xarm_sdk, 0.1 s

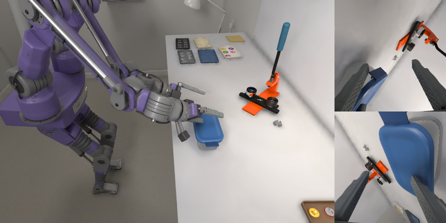R 615 -339 102, 74 36 -57, -67 38 -63, 78. L 595 -216 71, 90 0 -43, 34 61 71, 80. Camera 457 -878 616, 1 75 -66, 100 -3 -2
right.set_servo_cartesian([614.6, -339.1, 102.1, -131.9, 31.5, -89.2])
right.set_gripper_position(825)
left.set_servo_cartesian([594.8, -216.1, 70.6, 120.8, 33.8, 108.4])
left.set_gripper_position(850)

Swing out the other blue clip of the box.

right.set_servo_cartesian([615.7, -339.8, 94.6, -132.0, 30.1, -89.1])
right.set_gripper_position(850)
left.set_servo_cartesian([594.6, -203.9, 80.2, 120.6, 33.9, 108.5])
